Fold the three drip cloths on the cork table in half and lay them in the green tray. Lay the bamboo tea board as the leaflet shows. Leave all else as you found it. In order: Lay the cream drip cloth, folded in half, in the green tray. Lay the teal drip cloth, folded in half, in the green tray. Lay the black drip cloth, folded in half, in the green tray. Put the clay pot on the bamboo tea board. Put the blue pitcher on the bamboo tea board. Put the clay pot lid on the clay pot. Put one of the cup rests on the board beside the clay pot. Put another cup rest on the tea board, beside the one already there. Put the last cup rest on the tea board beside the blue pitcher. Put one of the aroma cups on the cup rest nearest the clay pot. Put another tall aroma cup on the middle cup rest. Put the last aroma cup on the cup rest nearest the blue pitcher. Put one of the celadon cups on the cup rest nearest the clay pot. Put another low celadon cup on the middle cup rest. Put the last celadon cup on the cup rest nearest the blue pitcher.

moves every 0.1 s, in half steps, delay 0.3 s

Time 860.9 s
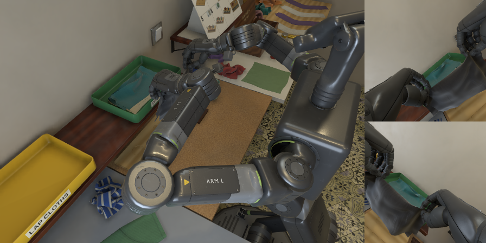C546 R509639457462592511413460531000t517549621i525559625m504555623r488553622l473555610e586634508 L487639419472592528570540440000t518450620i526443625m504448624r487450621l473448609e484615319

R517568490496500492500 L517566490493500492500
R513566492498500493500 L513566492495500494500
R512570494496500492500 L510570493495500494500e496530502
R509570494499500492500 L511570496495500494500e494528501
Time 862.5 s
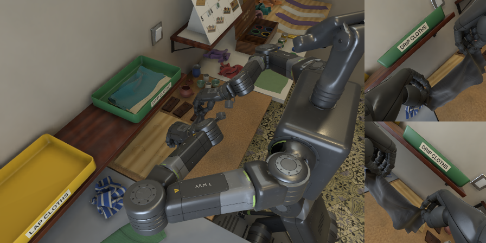C546 R522691450481598504407481533000t517549621i525559625m504555623r488553622l473555610e595659507 L500691411487598515574519436000t518450620i526443625m504448624r487450621l473448609e482639321

R545552474498500496500 L546552475498500496500e504536505
R542552474498500496500 L544552475498500496500
R541554476499500494500e514528491 L541550476496500495500
R540554477499500494500e516526489 L540550477495500496500
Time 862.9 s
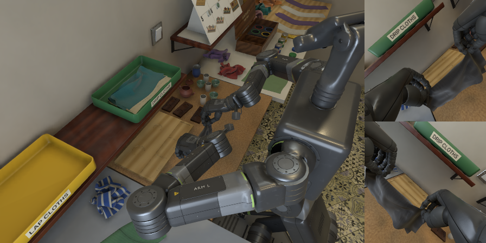C546 R530702445484599503407484533000t517549621i525559625m504555623r488553622l473555610e599666506 L508702407489599513575516436000t518450620i526443625m504448624r487450621l473448609e483648322

R534548481e516524492 L533544480495500496500
R528540483498500496500 L526536485
R521532488 L520526487497500498500
R514522491500500497500 L516518492
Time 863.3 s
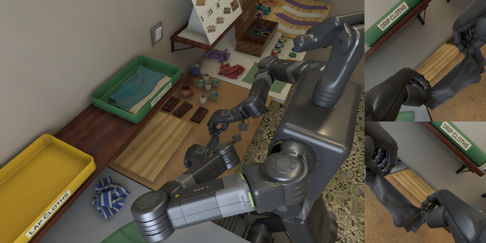C546 R539713440487599502406487533000t517549621i525559625m504555623r488553622l473555610e602672503 L516712402492599511575513435000t518450620i526443625m504448624r487450621l473448609e485655323

R509512494 L509510494
hold
hold
hold
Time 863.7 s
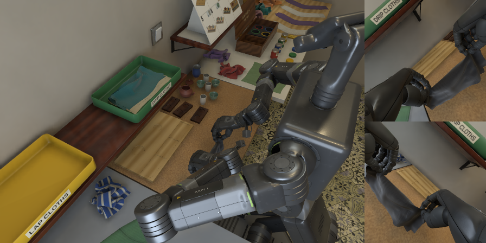C546 R542719438489599501406489533000t517549621i525559625m504555623r488553622l473555610e604676502 L520717400494599509575511435000t518450620i526443625m504448624r487450621l473448609e486660324

hold
hold
L499498502
R499498502
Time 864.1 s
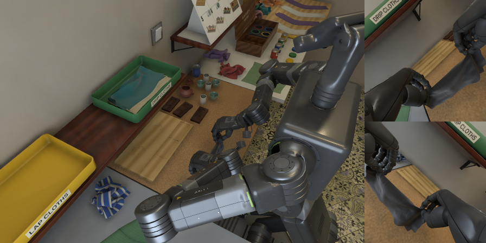C546 R543719438489599501406489533000t517549621i525559625m504555623r488553622l473555610e604676502 L520718399494599509575511435000t518450620i526443625m504448624r487450621l473448609e486661324

hold
hold
hold
hold
